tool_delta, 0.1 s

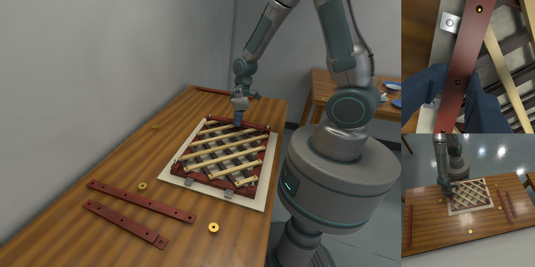R 172 515 855, -4 99 -12, -36 -12 -92, 29. Base. Camera 576, 1 56 83, 100 -2 0

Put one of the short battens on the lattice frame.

R500500500500500500515 B500500500
